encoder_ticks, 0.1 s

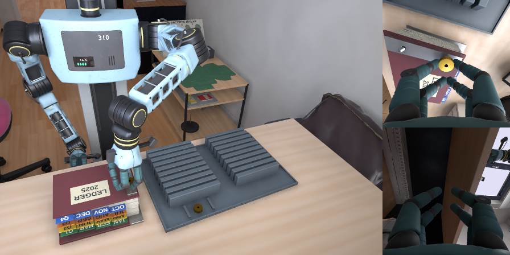R joints -34 8 -30 70 20 67 -30, 267 -111 622, 98 15 13, -15 12 98, 16, tips 19 -16 131, 19 17 131, -19 16 131, -19 -16 131. L joints 104 16 -115 69 -67 68 71, 569 58 858, 5 -13 -99, 91 41 0, 19, tips 19 18 131, 19 -18 131, -19 -5 128, -19 7 128. Torso joints 601. Base. Camera 1111 73 1438, -77 23 -59, 25 97 6
1657,2142,1708,2847,2280,2810,1707,16,19,-16,131,19,17,131,-19,16,131,-19,-16,131,3232,2231,738,2837,1290,2823,2856,19,19,18,131,19,-18,131,-19,-5,128,-19,7,128,601,0,0,2048

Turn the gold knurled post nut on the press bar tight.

1657,2141,1708,2846,2280,2811,1707,17,19,-16,131,19,16,131,-19,16,131,-19,-16,131,3194,2231,794,2803,1290,2893,2434,5,19,4,126,19,2,123,-19,4,123,-19,-3,123,601,0,0,2048
